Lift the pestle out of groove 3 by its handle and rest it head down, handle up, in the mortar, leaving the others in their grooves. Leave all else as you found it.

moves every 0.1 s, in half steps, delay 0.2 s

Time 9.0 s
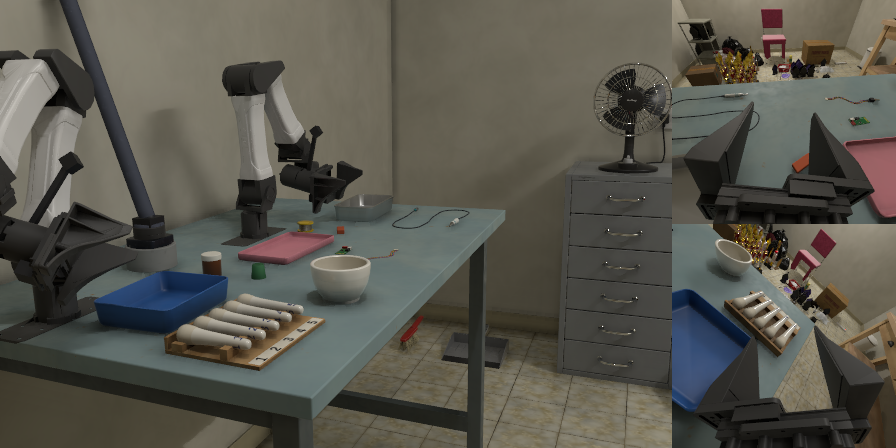C512 R423555473593537498524436427075 L507556642583518447444521420075

hold
R503500500485494504500
R504502499464484509495
R512504498439472517500
R520508499421458521493
R533510499412442526500
R547514497413428530488
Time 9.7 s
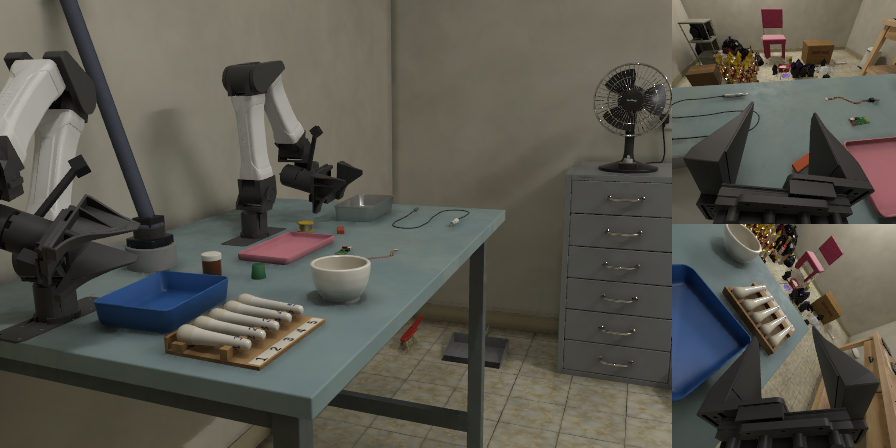C512 R425556473590543498536421450063 L507556642583518447444521420075

R564518496421418537500
R581522495430412547487
R594528498439412558500
R600534498445416569494
R592542499450422575500
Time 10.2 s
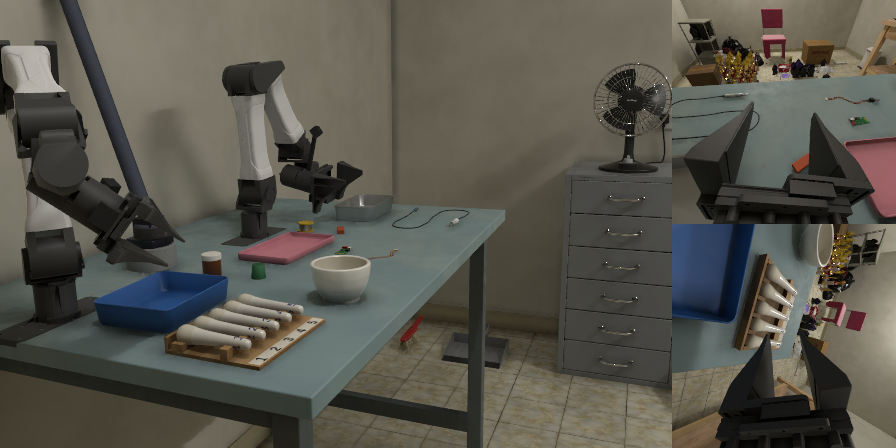C512 R440559473569570515563430534038 L507556642583518447444521420075

R584546495451426579500
R564544496459440570500
R543540496469454557500
R522528498481472537500
R509514498
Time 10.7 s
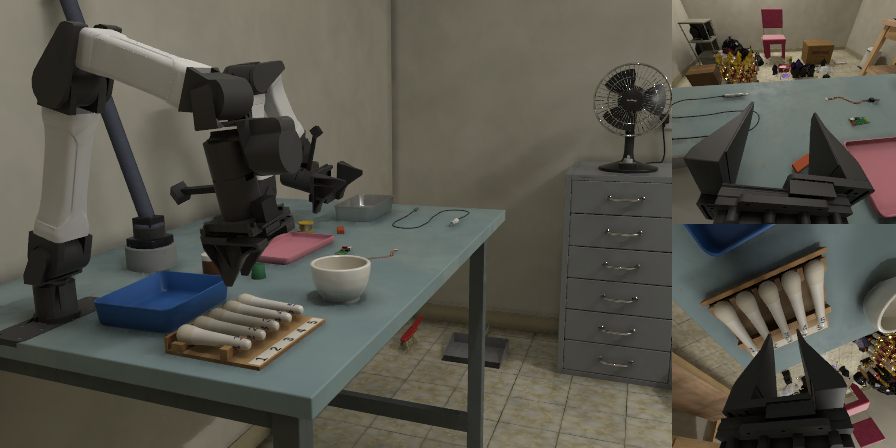C512 R460569471512599506551489586032 L507556642583518447444521420075

R504504499497494505500
hold
hold
R499512498497498503500
R502528499493494504500
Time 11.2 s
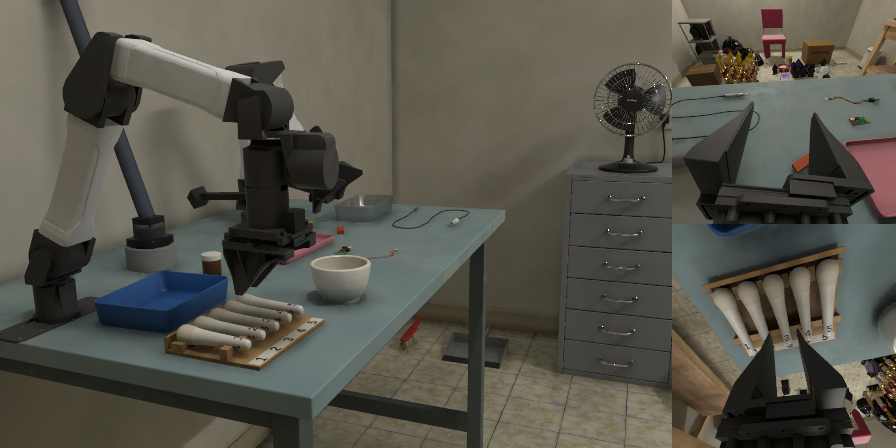C512 R462571471501600500543500590032 L507556642583518447444521420075

R502542499488492505500
R503550497488492505500
R502550499491494502500
R502544499496496501500
R500538500
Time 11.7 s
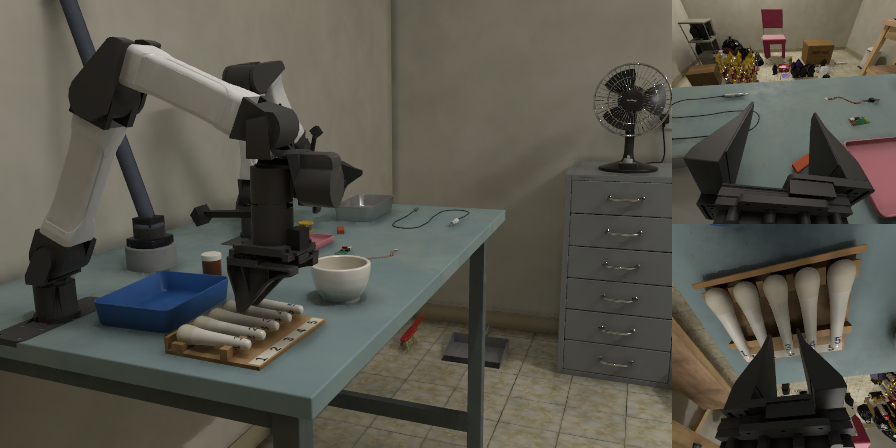C512 R463578471499600494540506591032 L507556642583518447444521420075

R502534499
R502524499
hold
R502508499500498500468
hold
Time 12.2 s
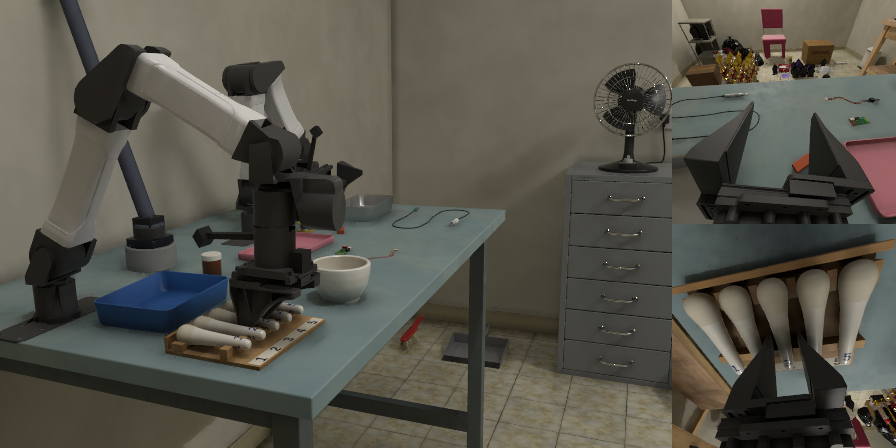C512 R463586471498600493539507592032 L507556642583518447444521420075

R503506497
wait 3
R503488497497498497500
R503468497496498493500
R504440499493498485500
R507420502491498479500
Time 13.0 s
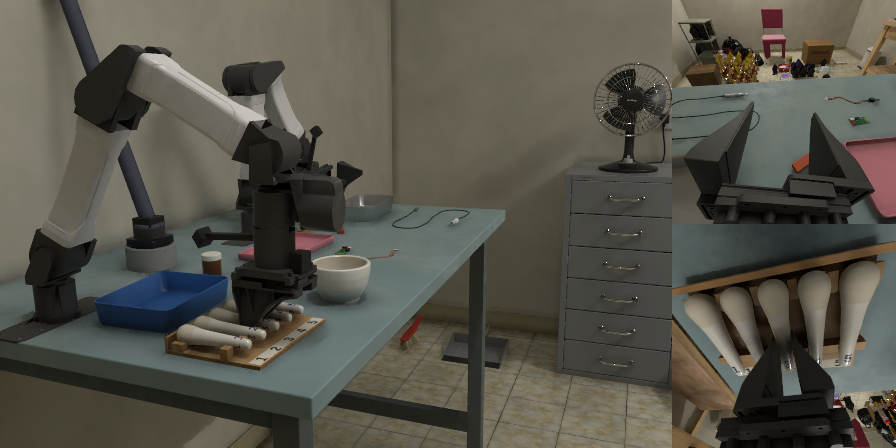C512 R463586471498600493539507592017 L507556642583518447444521420075

R507412505489496478500
R505418506489496478500
R505432506492498481500
R503452503493500485500
R501472502
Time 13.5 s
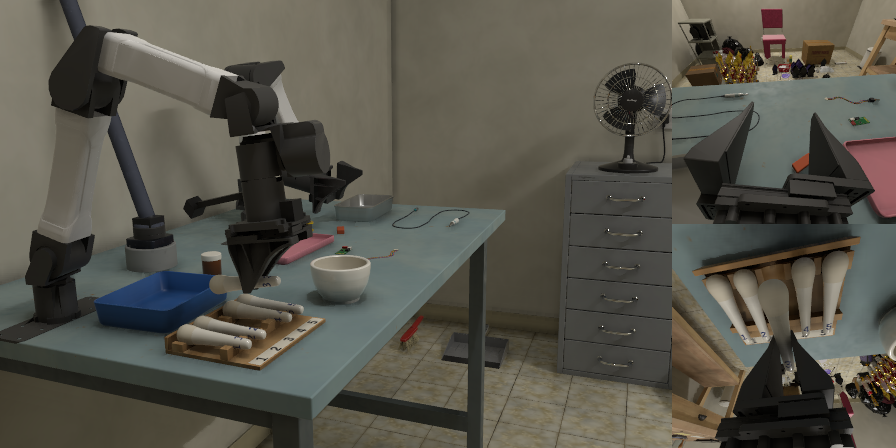C512 R464569472514598486538507592017 L507556642583518447444521420075

hold
hold
hold
R516490516499498493500
R535482533499494486500
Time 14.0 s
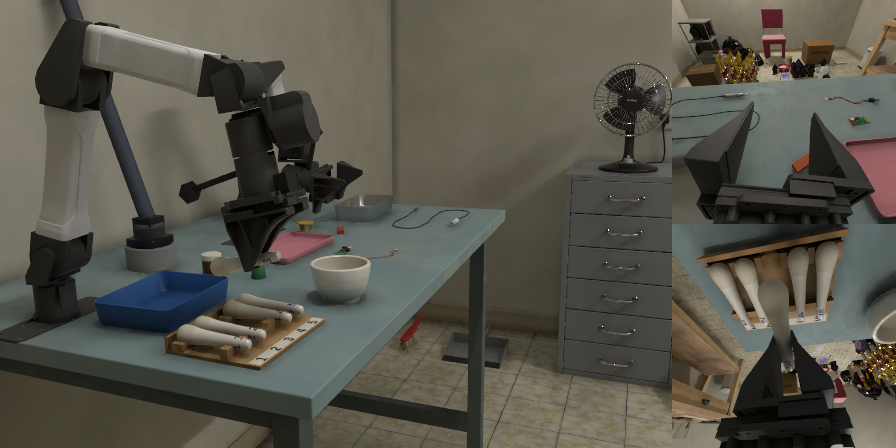C512 R465563472520597484538507592017 L507556642583518447444521420075

R562474553495490475500
R578472566494488471500
R587474576496486467500
R590478581495486465500
R593486584495484465500
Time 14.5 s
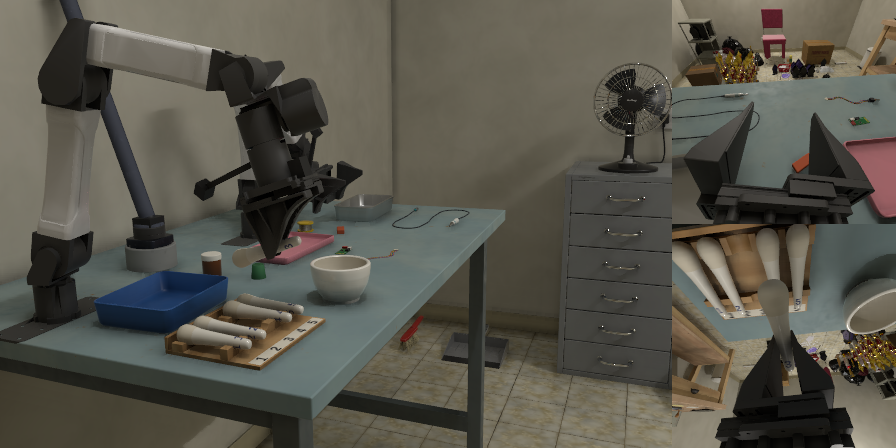C512 R474560481533593484533505594017 L507556642583518447444521420075

R593490581496486467500
R589496579496486467500
R582500575496488470500
R568504563497490474500
R550504544499494483500
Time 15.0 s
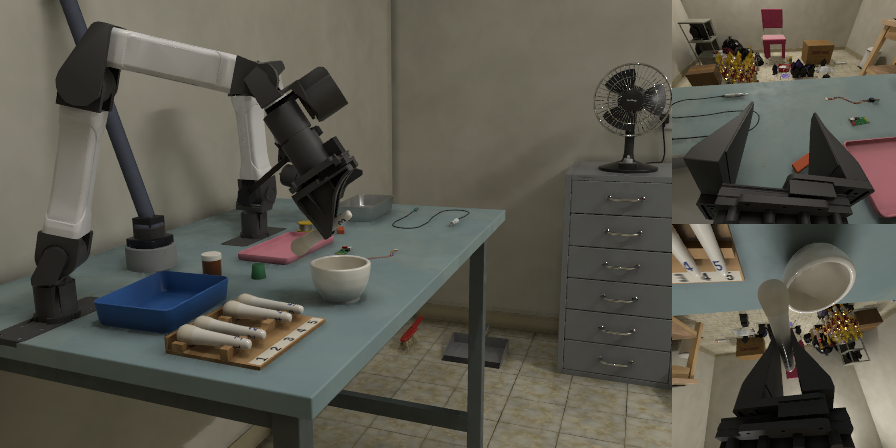C512 R495557500558581486522501598017 L507556642583518447444521420075

R529502525
R515500511501500494500
hold
hold
R508504501498500491500
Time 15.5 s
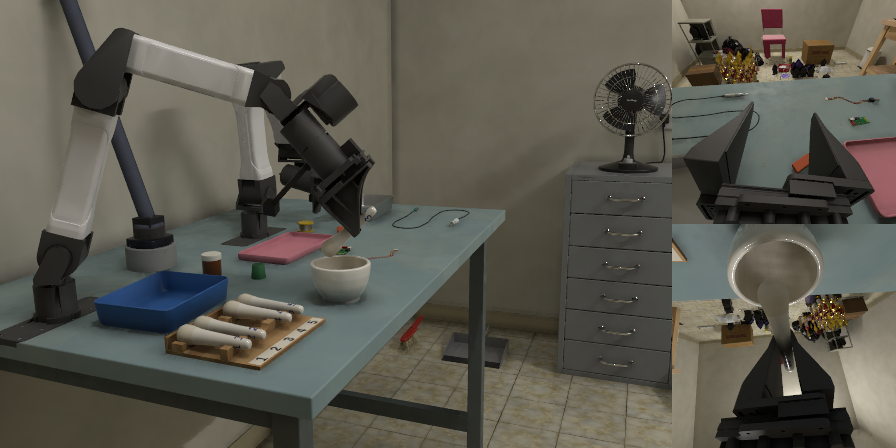C512 R504558509567573489516500599017 L507556642583518447444521420075

R507512502497500484500
R505518503495502478500
R505520506494500474500
R508524506494500474500
R508526506495500475500
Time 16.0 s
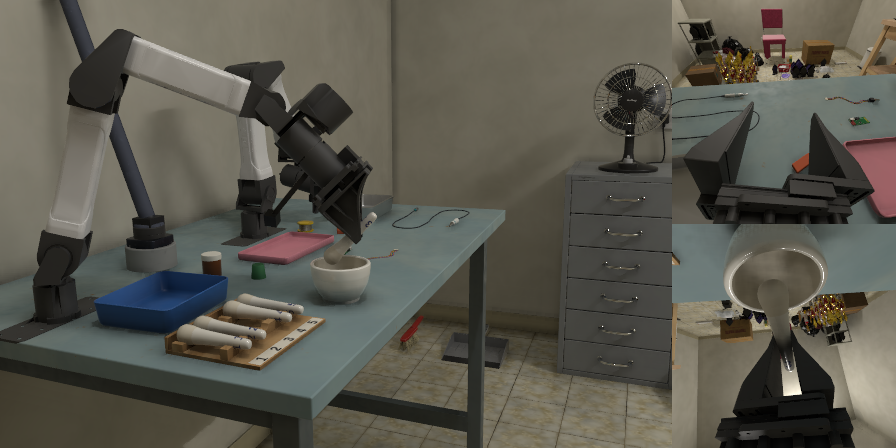C512 R504561510572568488517500599017 L507556642583518447444521420075

R508528504496500480500
R507528502496500485500
R508526501497500490500
R506524501
R504514499
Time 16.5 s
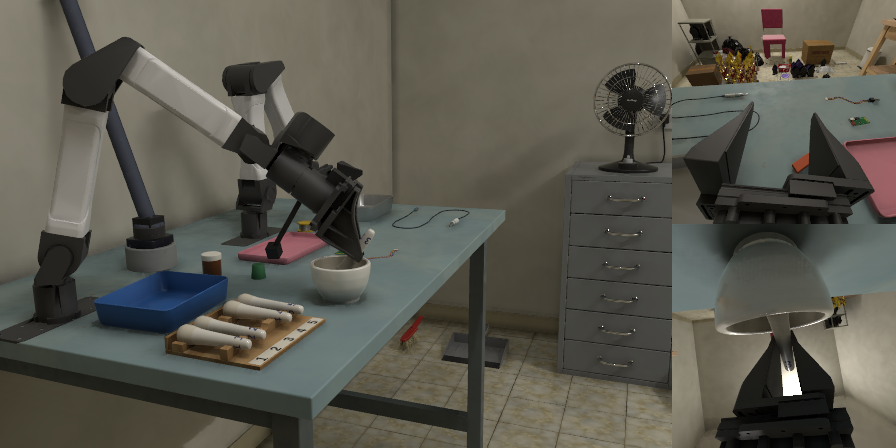C512 R505569511581556485517501599017 L507556642583518447444521420075

hold
hold
R500506500500500500510
R500506500500500500509
hold
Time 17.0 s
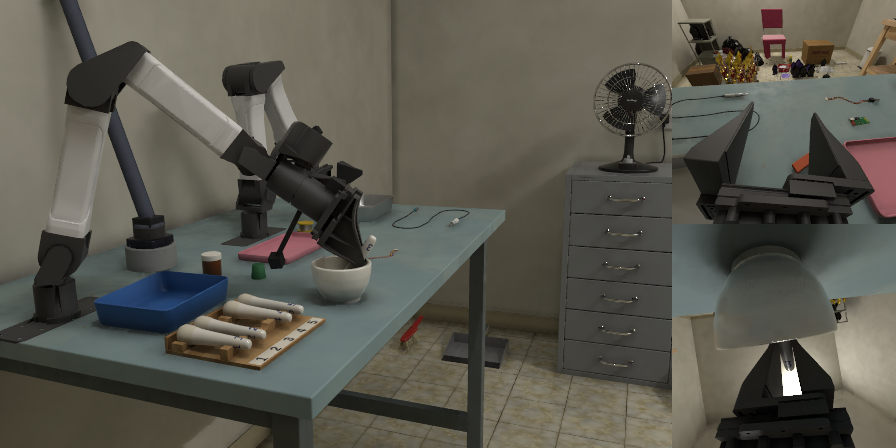C512 R506571511583554485517501599017 L507556642583518447444521420075

hold
R498504501
R485494504
R468478506498498501514
R450456508500500503500
R441438510499500506534
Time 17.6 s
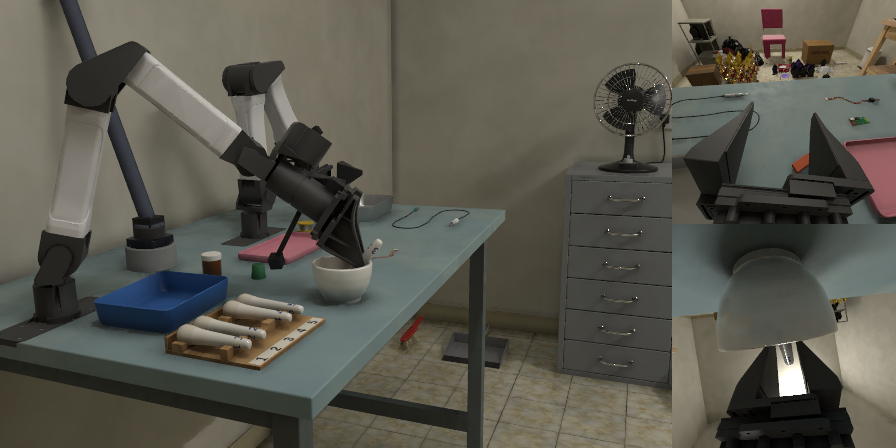C512 R505571511583554485517501599026 L507556642583518447444521420075

R436430511502500512500
R436430511503500516512
R450440508503502513500
R463456505502502509500
R478474502
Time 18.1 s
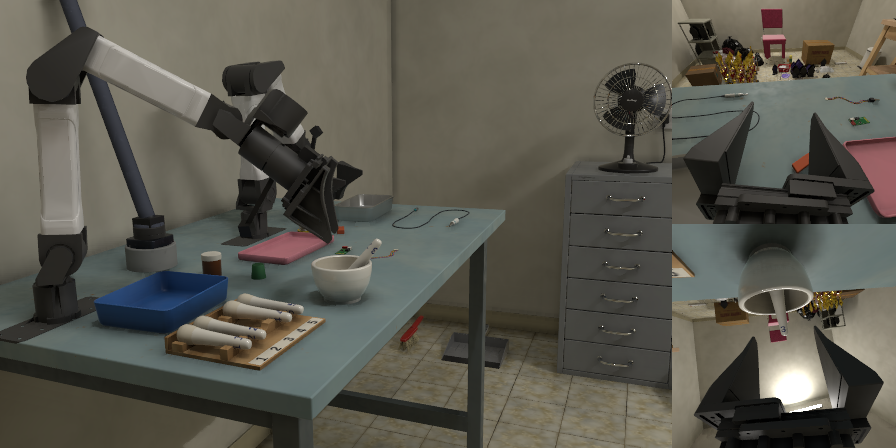C512 R492557514580559486516502599075 L507556642583518447444521420075

R490488500500502503500
hold
hold
hold
hold
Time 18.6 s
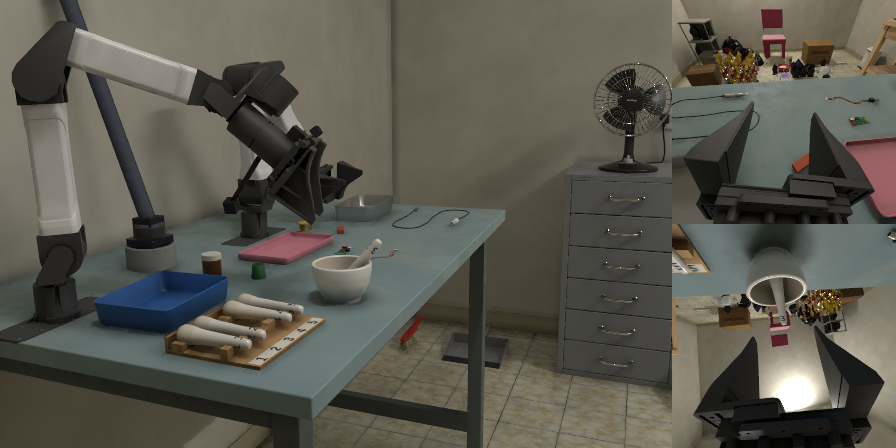C512 R488551515577562486516502599075 L507556642583518447444521420075

hold
hold
hold
hold
hold
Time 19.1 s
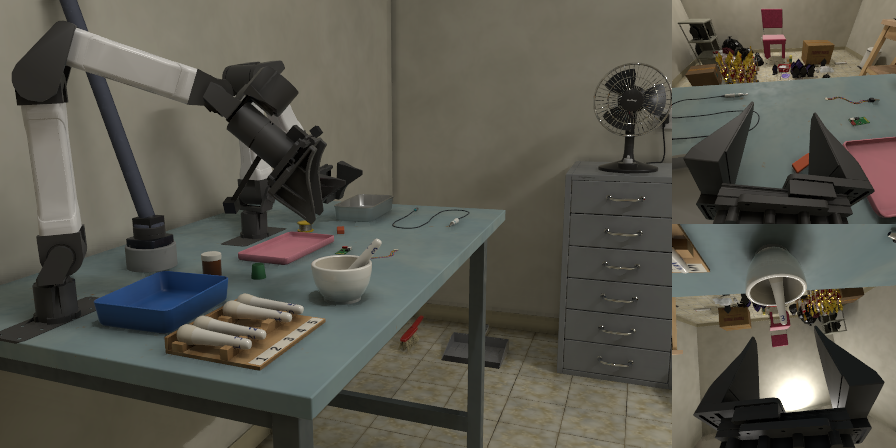C512 R488551515577562486516502599075 L507556642583518447444521420075

hold
hold
hold
hold
hold
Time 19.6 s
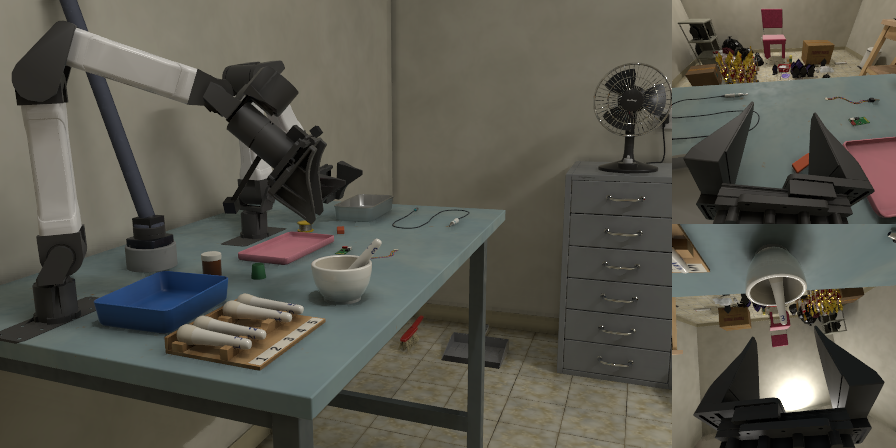C512 R488551515577562486516502599075 L507556642583518447444521420075

done
